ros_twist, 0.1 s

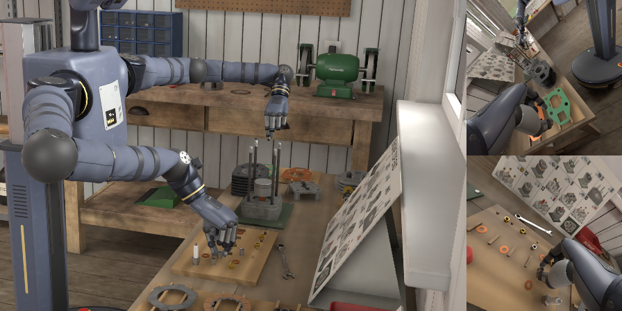R 475 -246 23, 1 0 -100, 100 -5 1, 0, tips 15 36 125, 16 57 125, 6 44 68, -10 41 61, -22 41 55. L 479 484 105, 0 -4 -100, 4 100 -4, 10, tips 15 -29 125, 15 -65 126, 7 -44 74, -9 -40 66, -21 -39 59. Base. Camera 720 -1410 608, -18 94 -29, 98 20 4

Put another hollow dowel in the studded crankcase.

right_twist: {linear: {x: 0.026, y: 0.093, z: 0.080}, angular: {x: 0.00, y: 0.00, z: 0.22}}
right_gripper: {position: 0.000}
right_thumb: {thumb_x: 0.000, thumb_y: 0.000, thumb_z: 0.000}
right_index: {index_x: 0.000, index_y: 0.000, index_z: 0.000}
right_middle: {middle_x: 0.000, middle_y: 0.000, middle_z: 0.000}
right_ring: {ring_x: 0.000, ring_y: 0.000, ring_z: 0.000}
right_little: {little_x: 0.000, little_y: 0.000, little_z: 0.000}
left_twist: {linear: {x: 0.000, y: 0.000, z: 0.000}, angular: {x: 0.00, y: 0.00, z: 0.00}}
left_gripper: {position: 0.010}
left_thumb: {thumb_x: 0.000, thumb_y: 0.000, thumb_z: 0.000}
left_index: {index_x: 0.000, index_y: 0.000, index_z: 0.000}
left_middle: {middle_x: 0.000, middle_y: 0.000, middle_z: 0.000}
left_ring: {ring_x: 0.000, ring_y: 0.000, ring_z: 0.000}
left_little: {little_x: 0.000, little_y: 0.000, little_z: 0.000}
cmd_vel: {linear: {x: 0.000, y: 0.000}, angular: {z: 0.00}}
